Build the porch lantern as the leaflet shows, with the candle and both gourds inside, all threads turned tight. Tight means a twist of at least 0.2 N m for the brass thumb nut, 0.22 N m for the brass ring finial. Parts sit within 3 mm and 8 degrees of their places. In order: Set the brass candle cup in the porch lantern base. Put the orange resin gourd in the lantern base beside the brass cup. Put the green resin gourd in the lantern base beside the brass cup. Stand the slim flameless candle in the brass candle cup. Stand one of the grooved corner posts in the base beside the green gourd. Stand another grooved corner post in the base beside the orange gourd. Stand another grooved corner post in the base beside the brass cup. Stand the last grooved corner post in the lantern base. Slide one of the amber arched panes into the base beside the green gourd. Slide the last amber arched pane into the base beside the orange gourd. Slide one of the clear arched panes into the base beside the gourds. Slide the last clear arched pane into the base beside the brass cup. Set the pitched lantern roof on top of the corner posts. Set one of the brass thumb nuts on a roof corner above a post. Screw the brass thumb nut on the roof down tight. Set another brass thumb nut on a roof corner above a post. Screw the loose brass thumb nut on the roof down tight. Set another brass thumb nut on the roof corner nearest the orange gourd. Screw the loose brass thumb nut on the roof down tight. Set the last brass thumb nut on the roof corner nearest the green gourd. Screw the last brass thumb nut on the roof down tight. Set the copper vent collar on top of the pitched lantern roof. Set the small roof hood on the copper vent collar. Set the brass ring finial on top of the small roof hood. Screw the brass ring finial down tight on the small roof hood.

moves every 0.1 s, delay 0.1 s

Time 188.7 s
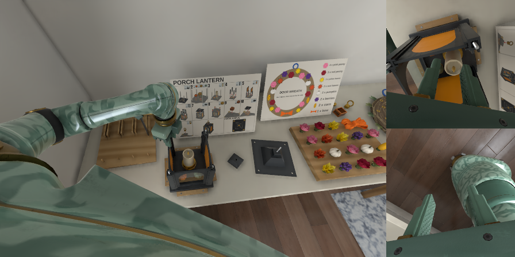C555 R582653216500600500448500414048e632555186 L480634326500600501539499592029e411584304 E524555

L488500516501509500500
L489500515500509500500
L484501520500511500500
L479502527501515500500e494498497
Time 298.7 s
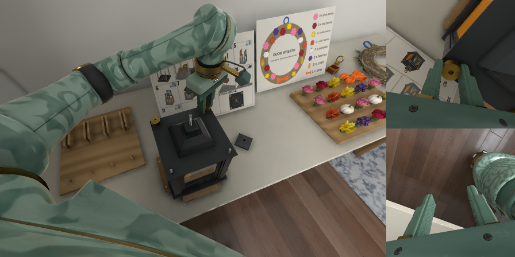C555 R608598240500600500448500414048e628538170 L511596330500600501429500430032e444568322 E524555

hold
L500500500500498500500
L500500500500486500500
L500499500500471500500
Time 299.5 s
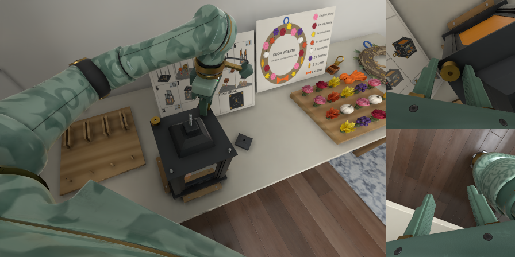C555 R608598240500600500448500414048e628538170 L511596329500600501472501404036e443564324 E524555

L499500500500445500500
L499499500499445500500
L500499499499445500500
L500499500500445501500
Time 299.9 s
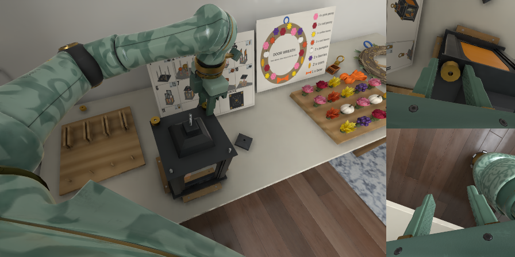C555 R608597239500600500448500414048e628538170 L511595329500600501549501413036e441557326 E524555

L500499500500445501500e498486502
L499499500500445501500
L499500499500446501500
L500500499500446500500
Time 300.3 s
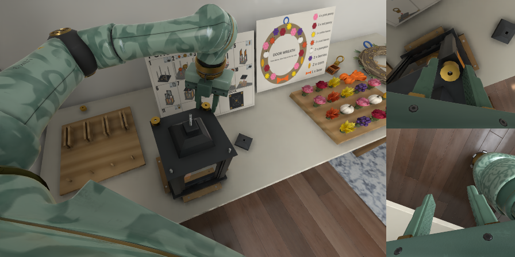C555 R608598240500600500448500414048e628538170 L511596330499600500597501475036e440550327 E524555

L500499500500446500500
L499499500500445501500
L499499500499445501500
L500499499499445500500
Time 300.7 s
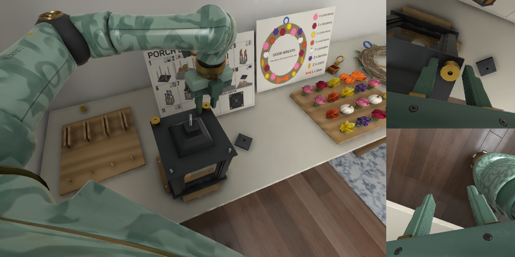C555 R608598240500600500448500414048e628538170 L511596330499600500586501552036e440543328 E524555

L500500500500446500500
L500500500500446501500
L500499500500446501500
L500499499500445500500e500489500
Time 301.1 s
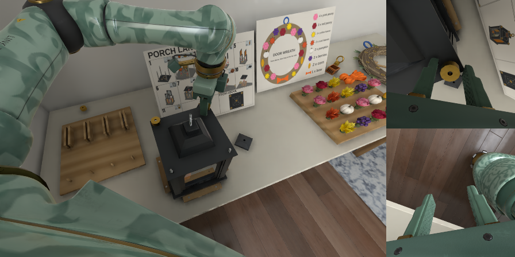C555 R608598240500600500448500414048e628538170 L511596330500600500532500595036e440537328 E524555

L500499499500446500500
L499500500499445500500
L500499500499445501500
L500499500500445501500
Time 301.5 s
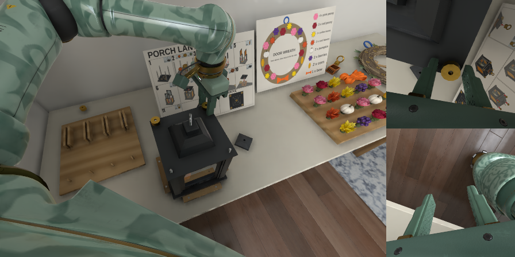C555 R608598239500600500448500414048e628538170 L511596329500600500447501585036e440531328 E524555

L500499500500446500500
L500499499500447500500
L499499499500457500500
L500499500500470500500
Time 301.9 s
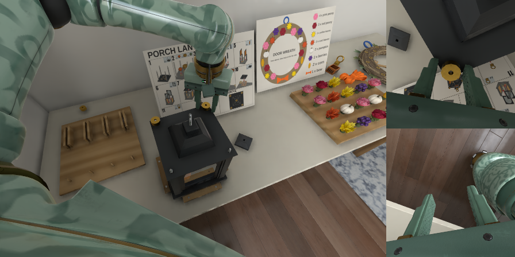C555 R608598239500600500448500414048e628538170 L511595329501600500402501521036e441525327 E524555

L500500500500485500500
hold
hold
hold
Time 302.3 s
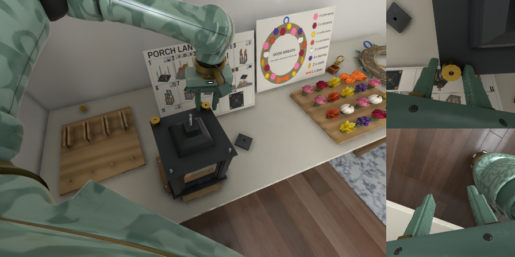C555 R608598239500600500448500414048e628538170 L511596329501600500400501494036e442522326 E524555

L499499500500500500483
L499499500500502500500
L500498500500514500500
L500498500500529500500
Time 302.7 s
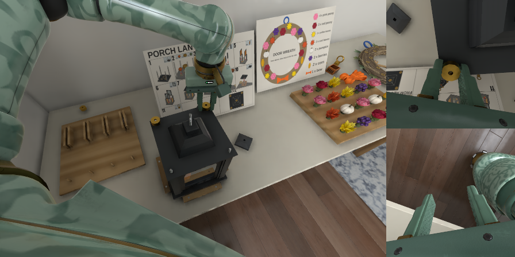C555 R608598239500600500448500414048e628538170 L511595329500600500400500497024e441523326 E524555

L500498500500542499494
L500499500500550499500
L500499500500554499500
L500499500500556499500
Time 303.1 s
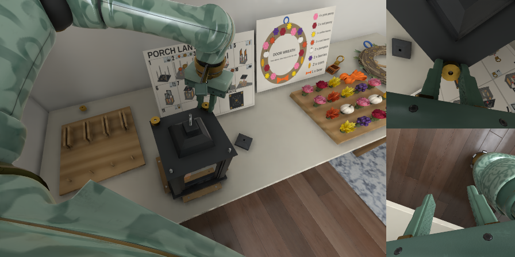C555 R608598239500600500448500414048e628538170 L511595329500600499412500547023e441527327 E524555

L500499500500555499500
L499499500500555499500
L499499500500555499500
L499499500500554499500
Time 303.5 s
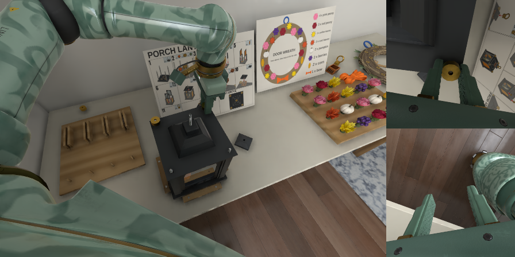C555 R608598239500600500448500414048e628538170 L511596329499600500483500598023e440533328 E524555

L499499500500555499500
L499499500500555499500
L499499500500556499500
L499499500500555499500
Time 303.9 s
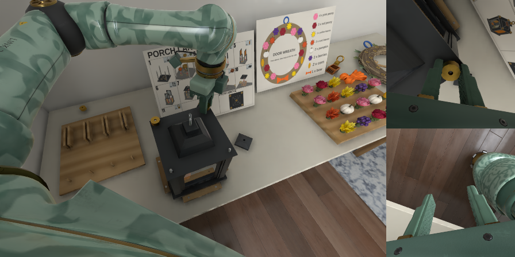C555 R608598239500600500448500414048e628538170 L511596329499600500558501581023e439539328 E524555

L499499500500554499500
L499499500500555499500e501518498
L500499500500555499500
L500499500500555499500
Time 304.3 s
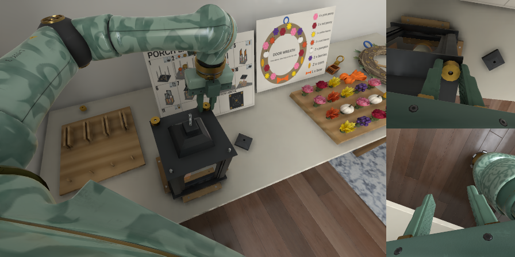C555 R608598239500600500448500414048e628538170 L511596329499600500597501525023e440546327 E524555

L500499500500555499500
L500499500500555499500
L500499500500554498500
L500499500500555498500e501520496
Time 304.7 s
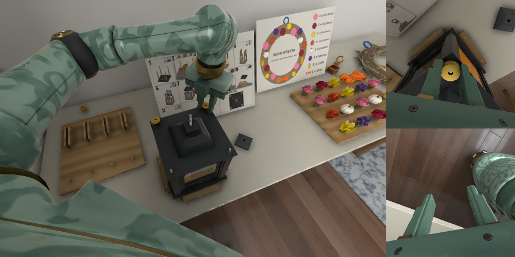C555 R608598240500600500448500414048e628538170 L511596329498600500586501448023e441552327 E524555

L500499500500556498500
L500499500500555498500
L500499500500555498500
L500499499500555499500e505518494
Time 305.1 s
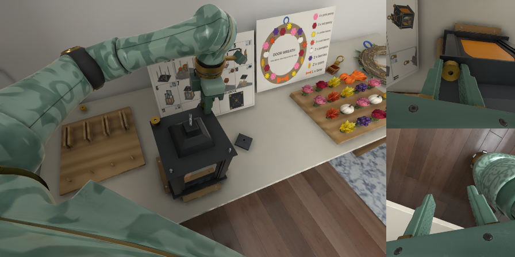C555 R608598239500600500448500414048e628538170 L511596330500600501523501403023e442559325 E524555

L500499499500554499500
L500499499500552499500
L500499499500543499500
L500499499500530499513
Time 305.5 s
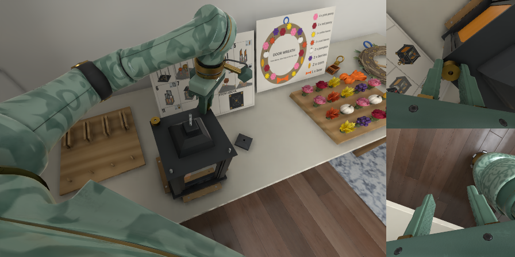C555 R608598240500600500448500414048e628538170 L511596330500600500441500419023e444566323 E524555

L500499499500516499500
hold
hold
L500500500500498500500
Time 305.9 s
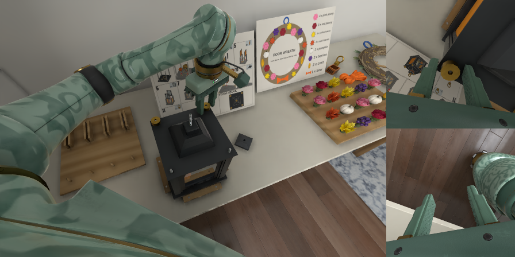C555 R608598240500600500448500414048e628538170 L511596330501600500425501433036e444568322 E524555

L500500499500486500500
L500499499500471500500e497494503
L499499500500458501500
L499500500499450501500
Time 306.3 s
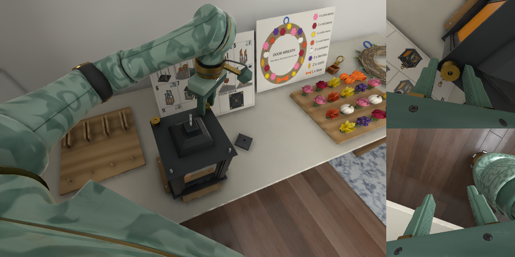C555 R608598239500600500448500414048e628538170 L511596329501600501447501415036e444567322 E524555

L500499501500447500500
L500499500500446500500e495486504
L499499500500446501500
L500499499500446501500
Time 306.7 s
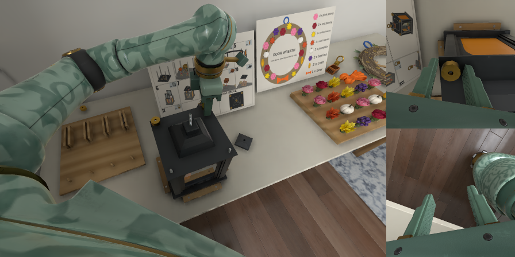C555 R608598240500600500448500414048e628538170 L511596330500600501521501402036e442560325 E524555

L500499499500446500500
L500499500500446500500
L499500500500446500500e498486503
L499500500500446501500
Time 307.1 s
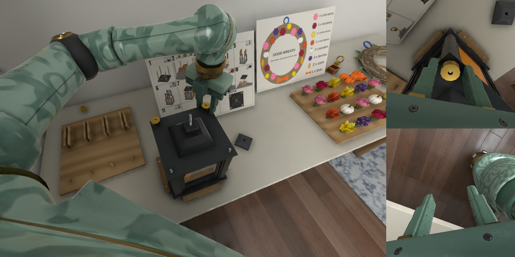C555 R608598240500600500448500414048e628538170 L511596329500600501579501438036e440553326 E524555

L500500499499445501500
L500499500499446500500
L500499500500446500500
L499499500500446501500
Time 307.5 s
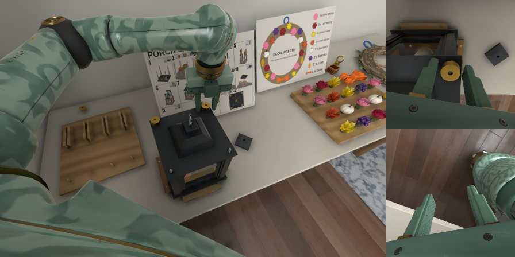C555 R608598239500600500448500414048e628538170 L511596329500600500598500521036e440546327 E524555

L500499499500445501500e500487501
L500499499500445501500
L500499500500446501500
L500499500500447500500
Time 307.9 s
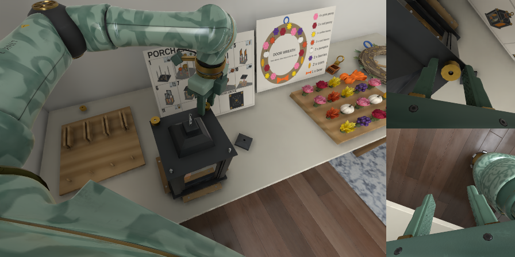C555 R608598239500600500448500414048e628538170 L511596329499600500561501579036e440540328 E524555

L500499500500446500500
L499499500499446500500
L500499500499446500500
L500500500500446501500
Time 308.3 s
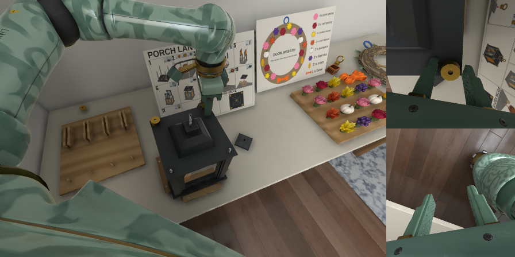C555 R608598239500600500448500414048e628538170 L511595329500600499478501597036e440534328 E524555

L500500499500446501500
L500499499500446500500
L499499500500445500500
L499499500500448500500
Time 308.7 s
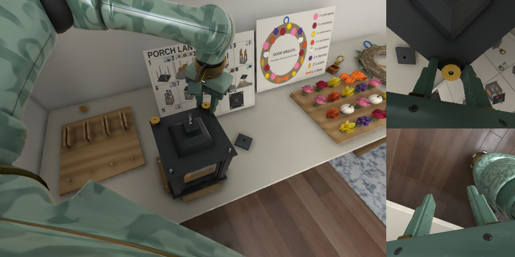C555 R608598239500600500448500414048e628538170 L511596329500600500415500553036e440528327 E524555

L500499500499458500500
L500500499499470500500
L500500500500484500500
hold
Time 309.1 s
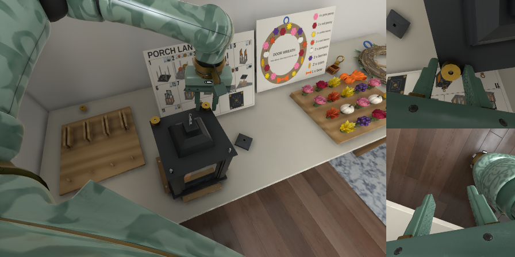C555 R608598239500600500448500414048e628538170 L511596329501600499400501501036e441523327 E524555

hold
hold
L499499499500500500483
hold
hold
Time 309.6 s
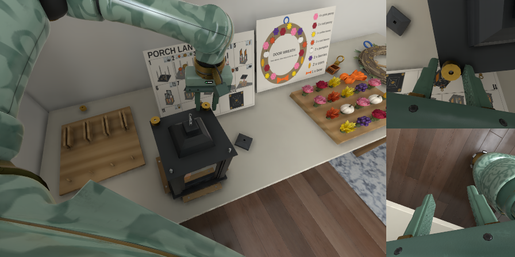C555 R608597239500600500448500414048e628538170 L511596329501600500400501499036e441522326 E524555

hold
L500499499500508500500
L500499499500522500494
L500499499500536500500
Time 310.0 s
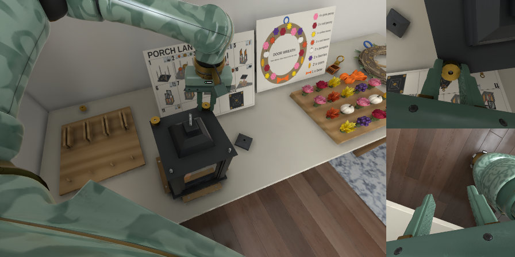C555 R608597239500600500448500414048e628538170 L511595329501600500400501507023e441523326 E524555

L499499499500546500500
L499499499500552499500
L499499499500554499500
L499499499500555499500
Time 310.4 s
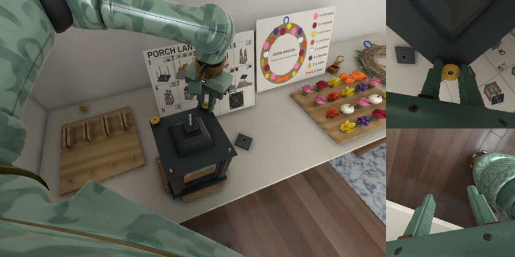C555 R608598239500600500448500414048e628538170 L511596329500600500426500568023e440528327 E524555

L499499499500555499500
L499499499500554499500
L499499499500554499500
L499499499500554499500e499518500
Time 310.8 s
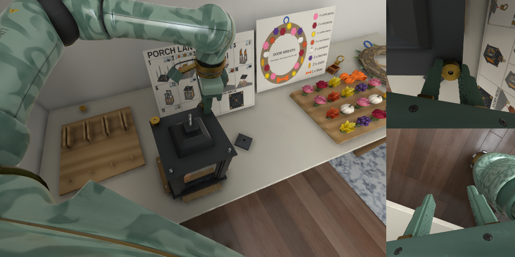C555 R608598239500600500448500414048e628538170 L511596329500600500487500599023e439534328 E524555

L499499500500554499500
L499499500500554499500
L499499500500555499500
L499499500500554499500
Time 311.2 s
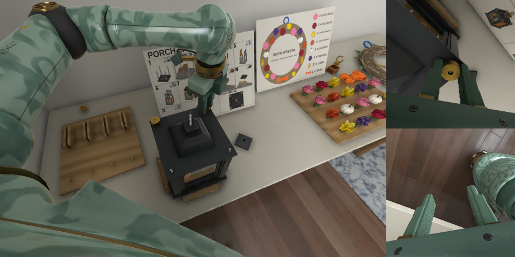C555 R608598240500600500448500414048e628538170 L511596329499600499568501573023e439541328 E524555

L499499500501554499500
L499499500501555499500
L499499500501555499500
L499499500500554499500e501518497
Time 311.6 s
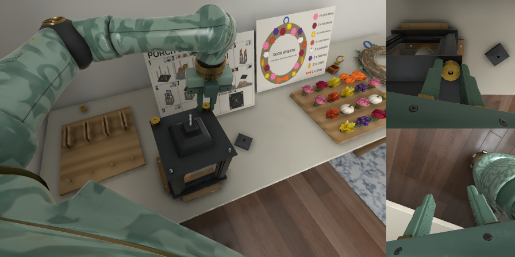C555 R608598239500600500448500414048e628538170 L511596329499600500600501502023e440547327 E524555

L499499500500554499500
L500499500500554499500
L500499500500554498500
L500499500500554498500
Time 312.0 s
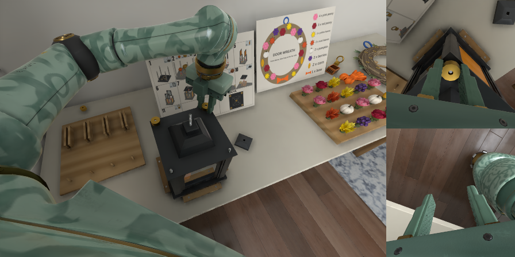C555 R608598240500600500448500414048e628538170 L511596330499600501572501431023e441554326 E524555

L500499500500554499500
L500499499500554499500e504519495
L500499499500555499500
L500499499500554498500
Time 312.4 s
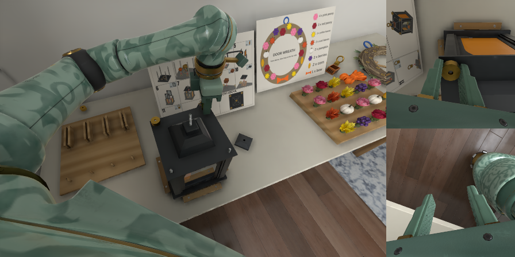C555 R608598240500600500448500414048e628538170 L511596329499600501502501400023e442560324 E524555

L500499499500555498500
L500499499500548499500
L500499499500537500500e505512496
L500499499500522499513
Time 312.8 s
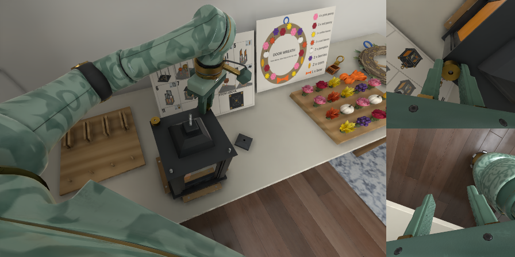C555 R608598240500600500448500414048e628538170 L511596330500600501440501420023e443567322 E524555

L500499499500510499500
hold
hold
L500500499500492501500
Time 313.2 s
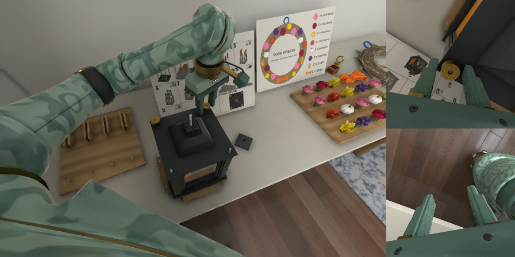C555 R608598239500600500448500414048e628538170 L511596330501600501425501434036e445569322 E524555

L500500499500478501500
L499499500500464500500
L499499500500453500500
L499499500500447500500e495485505
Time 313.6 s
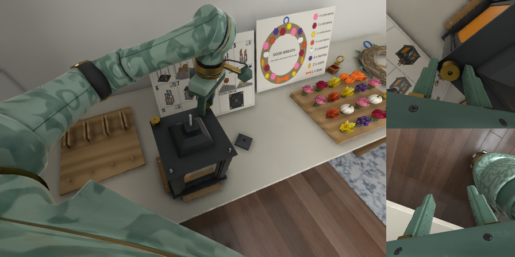C555 R608598239500600500448500414048e628538170 L511596329500600501454501411036e443566323 E524555

L500500500500445501500
L500500500500445501500
L500499500500445500500
L500499500500445500500
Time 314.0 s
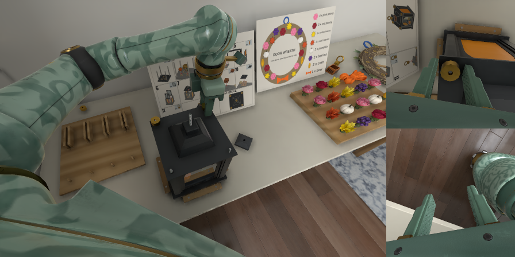C555 R608598239500600500448500414048e628538170 L511596329499600501532501405036e442559325 E524555

L499499500500445500500e497486503
L499499499499445500500
L500499499499445500500
L500499500500445501500
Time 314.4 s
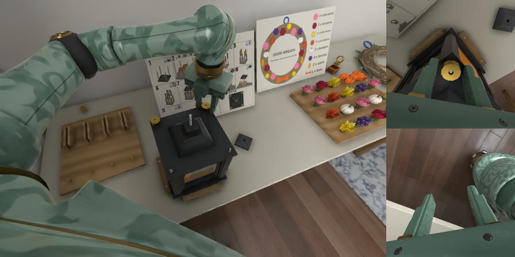C555 R608598239500600500448500414048e628538170 L511596329500600500590500456036e440552326 E524555

L500499500500445501500
L500499500500445501500
L499500500500445500500
L499500499500445500500
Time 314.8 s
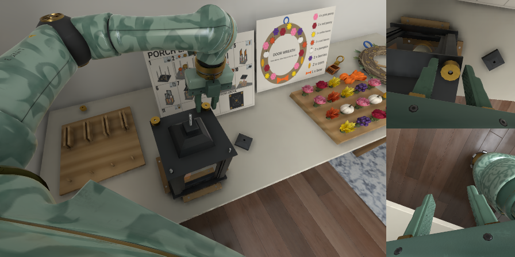C555 R608598239500600500448500414048e628538170 L511596329499600500594501535036e440545327 E524555

L500499499499446501500e501489501
L500499499499445501500
L500499500500445501500
L500499500500445500500
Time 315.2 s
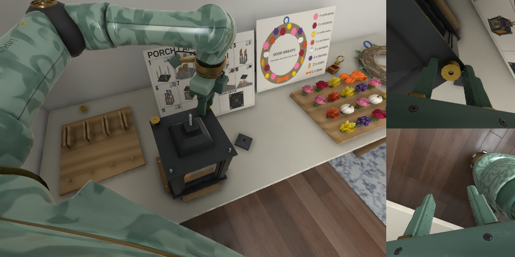C555 R608598239500600500448500414048e628538170 L511596329499600499541501591036e439540328 E524555

L500499500500445500500
L500500500500446501500
L500500499499445501500
L500499499500445500500
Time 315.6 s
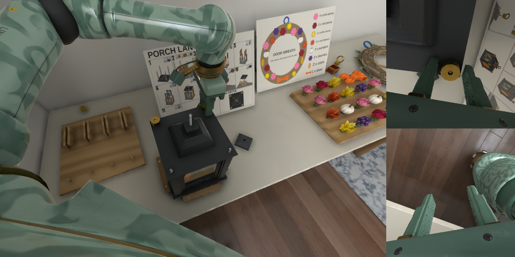C555 R608597239500600500448500414048e628538170 L511596329500600500463500593036e440533328 E524555

L499499500500446500500
L499499500500445500500
L500499500500445500500
L500499500500452500500
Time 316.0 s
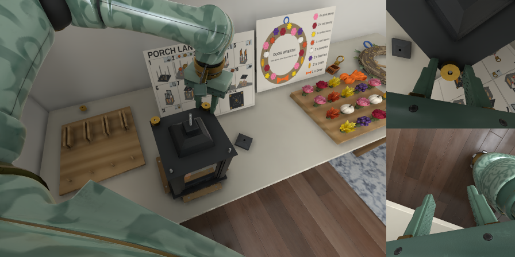C555 R608597239500600500448500414048e628538170 L511596329500600500412501547036e440527327 E524555

L500500500499463500500
L500500500499477500500
L500499499500490500500
hold
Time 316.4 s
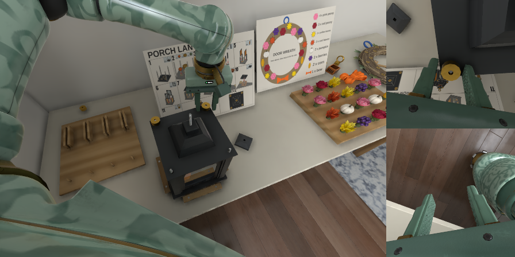C555 R608597239500600500448500414048e628538170 L511596329501600500400501493036e441522326 E524555

hold
L499500500
hold
L500500500500500500476
